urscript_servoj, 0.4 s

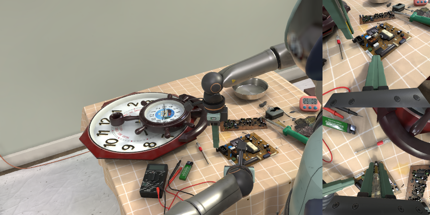R joints 95 73 -107 108 -92 78 22, 392 -364 565, 0 0 -100, 22 -97 0, 12. L joints 73 -14 -113 87 19 -33 -111, 299 -302 537, 21 -80 -56, -97 -25 0, 0. Torso joints 24. Camera 115 408 1247, 44 -72 -53, -89 -44 -14
servoj([1.6551, 1.2751, -1.8683, 1.8889, -1.6138, 1.3608, 0.3881]) # right
rq_move(216) # right
servoj([1.2654, -0.2454, -1.9662, 1.5271, 0.3277, -0.5713, -1.9340]) # left
rq_move(255) # left
set_torso([0.024])

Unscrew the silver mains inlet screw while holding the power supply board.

servoj([1.6264, 1.2788, -1.8441, 1.8877, -1.6172, 1.3597, -0.5863]) # right
rq_move(255) # right
servoj([1.2692, -0.2519, -1.9785, 1.5159, 0.3492, -0.5696, -1.9388]) # left
